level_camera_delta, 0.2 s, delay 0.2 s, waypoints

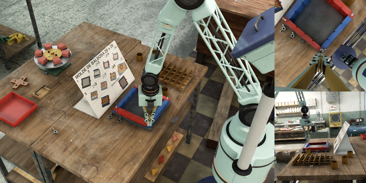R 62 1315 1173, 0 100 2, 100 0 3, 0. Base. Camera 1403, 0 68 73, 100 0 0

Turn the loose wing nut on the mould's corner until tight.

R479500543498471500500 B500499500
